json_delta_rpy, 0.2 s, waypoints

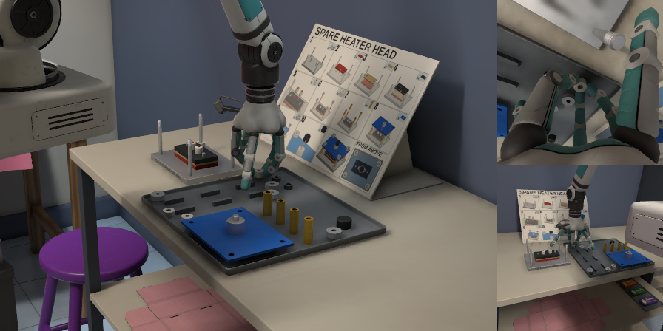R 595 38 31, 0 0 -100, 78 -62 0, 16, tips 0 -15 146, 104 -34 137, 10 13 147, -10 13 147, -105 -34 135. Base. Camera -484 -1125 645, 63 69 -36, 74 -67 1

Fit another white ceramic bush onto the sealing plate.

{"arm": {"position": {"x": -7.4, "y": 10.7, "z": 28.0}, "rotation": {"roll": 0.0, "pitch": 0.1, "yaw": -1.0}, "grip": 0.01, "thumb": {"thumb_x": 0.0, "thumb_y": 8.2, "thumb_z": -4.3}, "index": {"index_x": -3.7, "index_y": 1.7, "index_z": 2.0}, "middle": {"middle_x": -5.2, "middle_y": -6.9, "middle_z": -4.0}, "ring": {"ring_x": 5.0, "ring_y": -7.0, "ring_z": -4.0}, "little": {"little_x": 6.0, "little_y": 2.0, "little_z": 4.0}}, "base": {"forward": 0.0, "left": 0.1, "turn_left": 0.0}}
